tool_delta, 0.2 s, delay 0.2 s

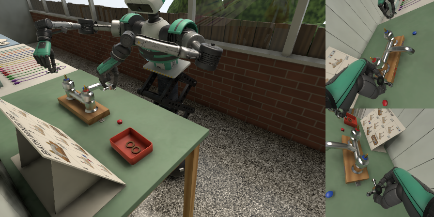R -584 377 942, 0 100 1, 8 1 -100, 11, tips 15 28 124, 15 64 126, 7 44 66, -10 41 58, -21 41 53. L -244 386 754, 0 100 0, 100 0 8, 11, tips 15 -29 125, 15 -66 125, 6 -44 65, -10 -42 58, -22 -41 53. Base. Camera 1380, -2 56 83, 100 4 0

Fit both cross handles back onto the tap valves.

R563564461500501500489t501508498i501493498m500500501r500500500l501499501 L496424455500500498489t501492498i501508498m500500500r500500501l500500501 B500500500
